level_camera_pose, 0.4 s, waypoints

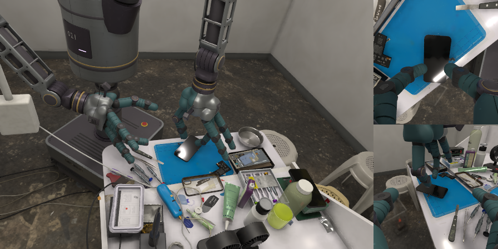R -45 680 719, 98 17 -9, -9 0 -100, 170, tips 0 -101 232, 37 164 207, 0 97 235, -37 164 207. L 140 734 721, 0 100 -8, -88 3 48, 37, tips 0 34 232, 37 -164 207, 0 -32 235, -37 -164 206. Camera 789, 11 67 73, 99 -16 0
R489670430598517491491500400170t500500500i500500500m500500500r500500500 L535684430500600492412503548037t500500500i500500500m500500500r500500500

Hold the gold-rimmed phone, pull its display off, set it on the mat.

L536687430500600492412504548053t500508500m500492500
